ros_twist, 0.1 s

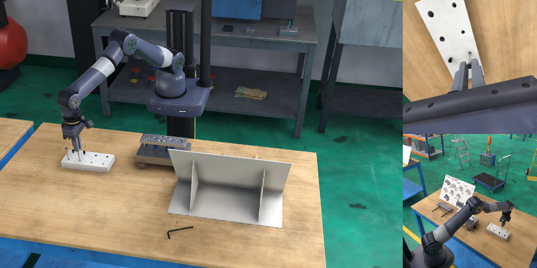R 631 -250 921, 0 0 -100, 100 1 0, 10. Base. Camera 1956 489 1969, -82 -14 -56, -18 98 2

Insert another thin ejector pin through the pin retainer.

twist: {linear: {x: -0.008, y: 0.000, z: 0.157}, angular: {x: 0.00, y: 0.00, z: 0.00}}
gripper: {position: 0.000}
cmd_vel: {linear: {x: 0.000, y: 0.000}, angular: {z: 0.00}}
